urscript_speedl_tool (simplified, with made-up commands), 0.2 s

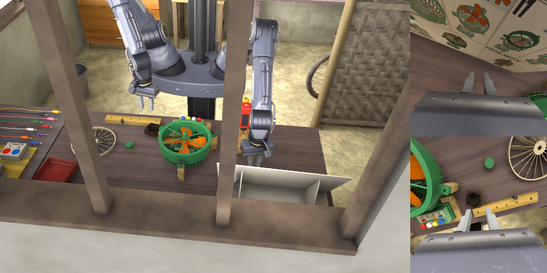R -237 943 1195, 1 100 -1, -96 1 29, 33. L 200 993 913, 0 100 0, -99 0 -16, 20. Base. Camera 1085, 1 68 73, 100 -1 0

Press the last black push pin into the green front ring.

right: speedl(in_tool([-0.013, 0.224, 0.033, -0.02, 0.00, -0.42]), a=5)
right: rq_move(178)
left: speedl(in_tool([0.000, 0.000, 0.000, 0.00, 0.00, 0.00]), a=5)
left: rq_move(208)
set_base([0.000, 0.000, 0.00])
